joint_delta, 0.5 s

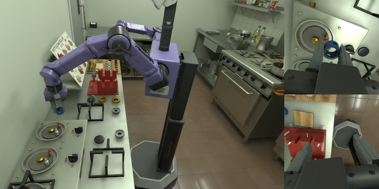R joints 155 84 42 124 60 125 -125, 386 -350 247, 0 0 -100, -87 -50 0, 94. L joints 144 19 -5 87 3 -65 -56, 541 387 181, 0 0 -100, -91 -41 0, 34. Torso joints 794. Base. Camera 99 1044 771, 4 -83 -55, -99 -11 9

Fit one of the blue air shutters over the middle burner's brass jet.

L473512426450558495640466 B500500500
